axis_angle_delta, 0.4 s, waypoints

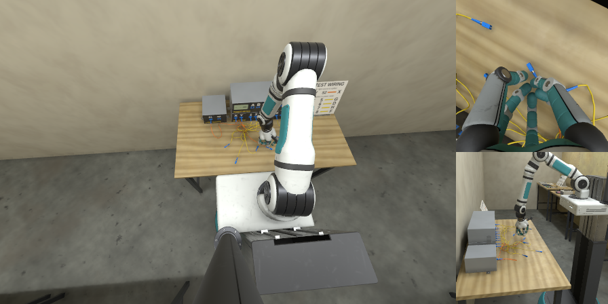R 453 -124 54, -15 -27 -95, 45 84 -31, 19, tips 0 -25 147, 8 -2 147, 8 11 132, -8 11 132, -8 -2 147. Base. Camera 3 182 950, 41 -3 -91, -8 -100 0

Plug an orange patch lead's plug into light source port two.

position: 0.0 0.0 0.0; gripper: 2.1; thumb: 0.0 0.0 0.0; index: -0.9 0.3 -0.7; middle: 0.2 0.2 0.6; ring: -0.1 0.2 0.6; little: 0.9 0.3 -0.7
